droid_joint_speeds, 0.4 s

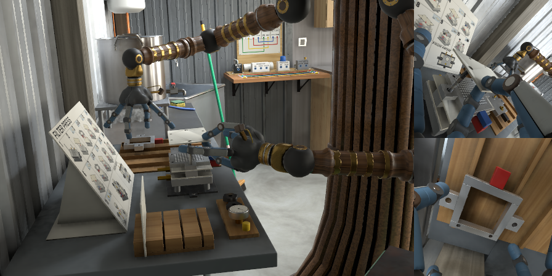R joints 77 74 -96 96 74 -86 -26, 620 -546 84, 0 0 -100, 69 73 0, 151, tips 0 -85 179, 146 0 157, 0 85 179, -144 0 160. L joints 98 31 -122 112 119 -30 87, 593 13 156, 49 -87 9, -8 5 100, 0, tips 0 9 178, 116 0 177, -1 -8 177, -115 0 177. Torso joints 458. Base. Camera 1141 1104 484, -43 -86 -25, -89 46 -4

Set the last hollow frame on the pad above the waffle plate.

[0.00, 0.00, 0.00, 0.00, 0.00, 0.00, 0.00, 0.23, 0.000, 0.000, 0.000, 0.000, 0.000, 0.000, 0.000, 0.000, 0.000, 0.000, 0.000, 0.000, -0.01, 0.00, -0.02, -0.04, 0.07, 0.00, -0.10, 1.00, 0.000, 0.007, 0.007, 0.000, 0.000, 0.000, 0.002, -0.011, 0.010, 0.002, 0.000, 0.004, 0.000, 0.000, 0.000, 0.000]
